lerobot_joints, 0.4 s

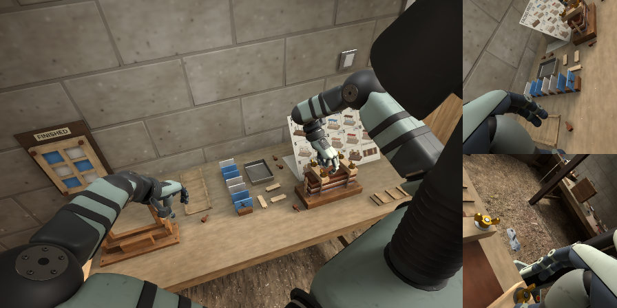R joints 127 8 2 81 51 -79 130, 435 -320 187, 0 0 -100, -100 0 0, 42, tips 13 12 105, 20 66 106, 5 67 105, -8 34 55. L joints 150 39 20 104 12 -33 -74, 511 210 273, 0 0 -100, -54 84 0, 41, tips 13 -12 105, 20 -66 105, 5 -66 105, -8 -34 55. Torso joints 750. Base. Camera 31 254 779, 71 -35 -61, -52 -85 -12
{"right_j1.pos": 127.4, "right_j2.pos": 7.9, "right_j3.pos": 2.4, "right_j4.pos": 81.5, "right_j5.pos": 50.9, "right_j6.pos": -79.1, "right_j7.pos": 129.7, "right_grip.pos": 52, "right_thumb_x.pos": 12.9, "right_thumb_y.pos": 12.1, "right_thumb_z.pos": 104.6, "right_index_x.pos": 20.2, "right_index_y.pos": 66.4, "right_index_z.pos": 105.6, "right_middle_x.pos": 4.7, "right_middle_y.pos": 67.1, "right_middle_z.pos": 104.9, "right_ring_x.pos": -8.4, "right_ring_y.pos": 33.7, "right_ring_z.pos": 55.5, "left_j1.pos": 149.6, "left_j2.pos": 39.2, "left_j3.pos": 20.3, "left_j4.pos": 103.5, "left_j5.pos": 12.2, "left_j6.pos": -33.3, "left_j7.pos": -73.8, "left_grip.pos": 51, "left_thumb_x.pos": 12.7, "left_thumb_y.pos": -12.4, "left_thumb_z.pos": 104.6, "left_index_x.pos": 20.1, "left_index_y.pos": -66.2, "left_index_z.pos": 105.3, "left_middle_x.pos": 5.0, "left_middle_y.pos": -66.3, "left_middle_z.pos": 105.5, "left_ring_x.pos": -8.2, "left_ring_y.pos": -33.5, "left_ring_z.pos": 55.3, "t1.pos": 749.6, "forward.pos": 0.0, "left.pos": 0.0, "turn_left.pos": 0.0}

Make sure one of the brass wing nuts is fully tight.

{"right_j1.pos": 137.0, "right_j2.pos": -4.9, "right_j3.pos": -6.2, "right_j4.pos": 101.9, "right_j5.pos": 35.9, "right_j6.pos": -54.4, "right_j7.pos": 103.6, "right_grip.pos": 21, "right_thumb_x.pos": 13.0, "right_thumb_y.pos": 26.1, "right_thumb_z.pos": 104.7, "right_index_x.pos": 20.2, "right_index_y.pos": 53.7, "right_index_z.pos": 105.7, "right_middle_x.pos": 5.5, "right_middle_y.pos": 53.3, "right_middle_z.pos": 105.7, "right_ring_x.pos": -8.4, "right_ring_y.pos": 33.7, "right_ring_z.pos": 55.1, "left_j1.pos": 149.7, "left_j2.pos": 39.2, "left_j3.pos": 20.4, "left_j4.pos": 103.6, "left_j5.pos": 12.3, "left_j6.pos": -33.3, "left_j7.pos": -73.7, "left_grip.pos": 51, "left_thumb_x.pos": 12.9, "left_thumb_y.pos": -12.5, "left_thumb_z.pos": 104.7, "left_index_x.pos": 19.8, "left_index_y.pos": -66.5, "left_index_z.pos": 105.3, "left_middle_x.pos": 5.0, "left_middle_y.pos": -66.7, "left_middle_z.pos": 105.4, "left_ring_x.pos": -8.2, "left_ring_y.pos": -33.6, "left_ring_z.pos": 54.9, "t1.pos": 749.2, "forward.pos": 0.1, "left.pos": 0.0, "turn_left.pos": 0.0}
